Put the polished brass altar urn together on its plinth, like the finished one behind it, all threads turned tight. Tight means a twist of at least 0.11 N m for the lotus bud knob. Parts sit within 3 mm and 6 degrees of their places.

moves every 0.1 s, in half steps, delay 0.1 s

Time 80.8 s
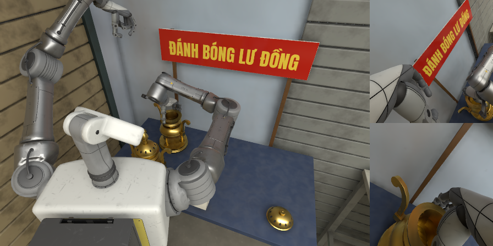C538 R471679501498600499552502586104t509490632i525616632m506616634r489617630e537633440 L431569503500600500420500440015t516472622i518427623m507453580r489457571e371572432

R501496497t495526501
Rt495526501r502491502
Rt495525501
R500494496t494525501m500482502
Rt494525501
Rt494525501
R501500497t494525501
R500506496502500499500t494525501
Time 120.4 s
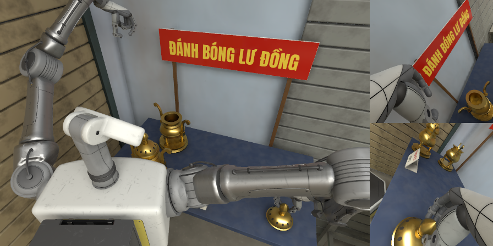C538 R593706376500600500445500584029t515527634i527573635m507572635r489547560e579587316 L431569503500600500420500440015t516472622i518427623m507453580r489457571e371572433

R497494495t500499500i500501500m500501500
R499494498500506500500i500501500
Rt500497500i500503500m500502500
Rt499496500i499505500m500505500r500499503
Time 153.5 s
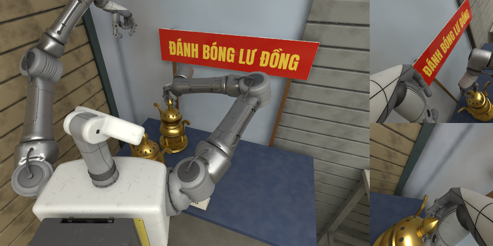C538 R474658500498600499443500582026t515529634i527571636m507571634r489547560e557595422 L431569503500600500420500440015t516472622i518427623m507453580r489457571e371572433

Rt502519495
Rt502520494
Rt502520494
Rt502520494
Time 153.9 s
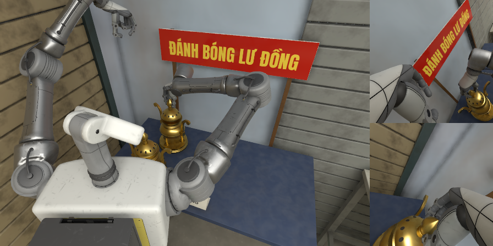C538 R474658500498600499443500582026t515529634i527571636m507571634r489547560e557595422 L431569503500600500420500440015t516472622i518427623m507453580r489457571e371572433

R498496496t502520494
R498500496502500499500t502520495
R498506496504500498500t502520495
R498512496t502520495
R498512496t502520494
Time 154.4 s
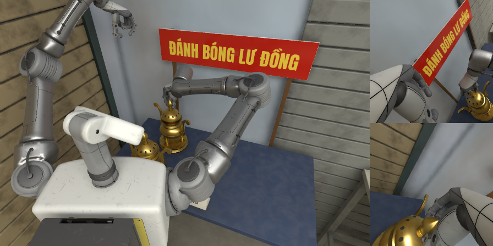C538 R474660500499600501443499582026t515529634i527571636m507571634r489547560e557597422 L431569503500600500420500440015t516472622i518427623m507453580r489457571e371572433

Rt502520494
R498498496t502520494
R498496496t502520494
Rt502519494
R498498496t502515496i498490497m500495498
Rt500505499i499497499m500498499
Rt500499500i500501500m500501500
hold
Rt500499500i500501500m500501500
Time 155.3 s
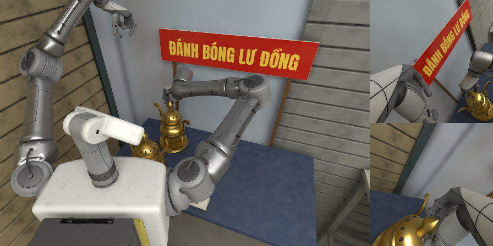C538 R474661500499600501443499582030t515527634i527573636m507573635r489547560e557597423 L431569503500600500420500440015t516472622i518427623m507453580r489457571e371572433

Rm500501500
Rt500498500i500503500m500503500
Rt499494500i500507500m500507500r500499503
Rt499493500i499508500m500508501r500497506
Rr500497507
Rr500498507
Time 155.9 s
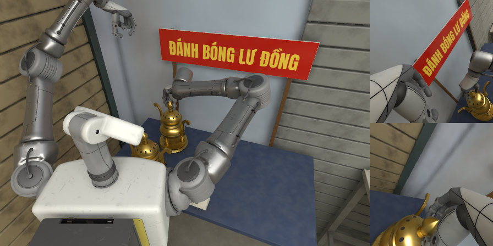C538 R474661500499600501443499582043t514521634i526580636m507580635r489545564e557597423 L431569503500600500420500440015t516472622i518427623m507453580r489457571e371572433

Rr500499505
hold
Rr500500502
hold
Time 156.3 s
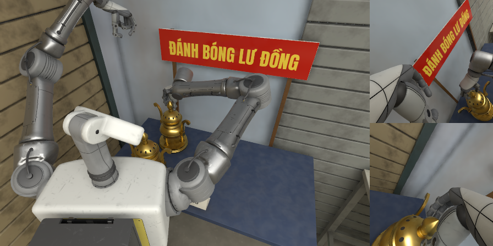C538 R474661500499600501443499582046t513520634i526582636m507582636r489543571e557597423 L431569503500600500420500440015t516472622i518427623m507453580r489457571e371572433

hold
R499494498
R499470498
R498444496
R501426493
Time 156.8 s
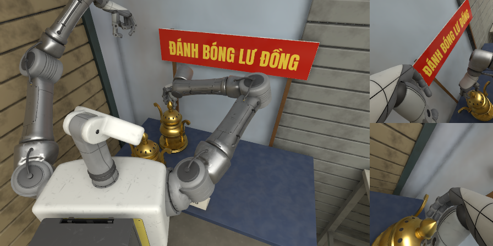C538 R474656500499600501443499582046t513519634i526582636m507582636r489543571e557595422 L431569503500600500420500440015t516472622i518427623m507453580r489457571e371572433

R509422486500498500500e498464483
R529424469500492500500e516464467
R551428451499488498500
R562430438499486498500
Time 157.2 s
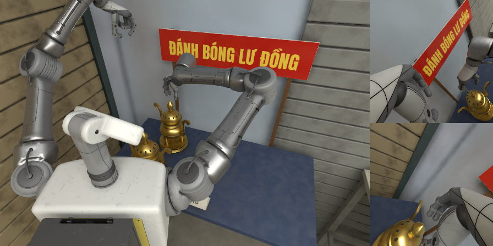C538 R480640495499600501439499579046t513519634i526582636m507582636r489543571e562587413 L431569503500600500420500440015t516472622i518427623m507453580r489457571e371572433

R565432434499486498500
R565432434499484498500
R563434435497484499500
R561434436497486499500
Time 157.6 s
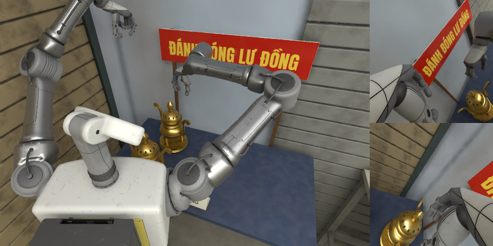C538 R494626481499600501431499572046t513519634i526582636m507582636r489543571e572585399 L431569503500600500420500440015t516472622i518427623m507453580r489457571e371572433

R557438441497486499500
R546450454499488498500
R532464465499492498500
R515480481497496499500
